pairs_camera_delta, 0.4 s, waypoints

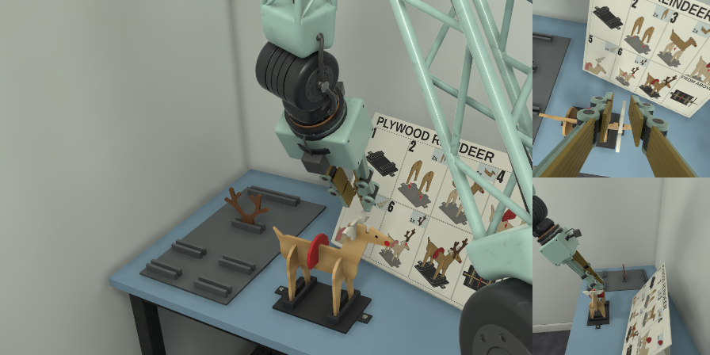R 158 31 1190, 34 51 79, 85 18 -49, 28. Camera 845, -8 -88 -47

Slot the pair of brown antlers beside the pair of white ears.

position x=-28 y=-26 z=+77 rotation rx=+1.3 ry=-13.7 rz=-8.5
